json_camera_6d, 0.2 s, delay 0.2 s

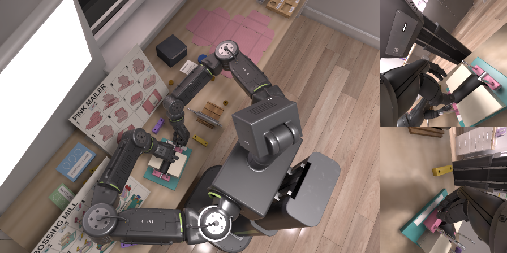R -61 73 1191, -46 70 55, 88 46 15, 3, tips 13 32 105, 20 47 106, 5 48 105, -9 35 47, -18 35 43. L -94 120 1081, 6 18 98, -93 -35 12, 44, tips 13 -11 105, 20 -68 106, 5 -67 105, -8 -34 55, -18 -33 50. Base. Camera 1178, 2 -38 -92
{"right": {"position": [-0.061, 0.073, 1.191], "rotation": [0.152, -0.553, 0.820, 0.876, 0.459, 0.147], "gripper": 0.003, "thumb": [0.013, 0.032, 0.105], "index": [0.020, 0.047, 0.106], "middle": [0.005, 0.048, 0.105], "ring": [-0.009, 0.035, 0.047], "little": [-0.018, 0.035, 0.043]}, "left": {"position": [-0.094, 0.120, 1.081], "rotation": [-0.369, 0.918, -0.146, -0.927, -0.353, 0.124], "gripper": 0.044, "thumb": [0.013, -0.011, 0.105], "index": [0.020, -0.068, 0.106], "middle": [0.005, -0.067, 0.105], "ring": [-0.008, -0.034, 0.055], "little": [-0.018, -0.033, 0.050]}, "base": [0.000, 0.000, 0.000]}

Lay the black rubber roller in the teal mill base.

{"right": {"position": [-0.060, 0.075, 1.195], "rotation": [0.152, -0.553, 0.819, 0.876, 0.460, 0.148], "gripper": 0.000, "thumb": [0.015, 0.044, 0.100], "index": [0.018, 0.039, 0.103], "middle": [0.005, 0.041, 0.102], "ring": [-0.009, 0.035, 0.047], "little": [-0.018, 0.035, 0.043]}, "left": {"position": [-0.094, 0.120, 1.081], "rotation": [-0.369, 0.918, -0.146, -0.927, -0.353, 0.125], "gripper": 0.044, "thumb": [0.013, -0.011, 0.105], "index": [0.020, -0.068, 0.106], "middle": [0.005, -0.067, 0.105], "ring": [-0.009, -0.034, 0.055], "little": [-0.017, -0.033, 0.050]}, "base": [0.000, 0.000, 0.000]}
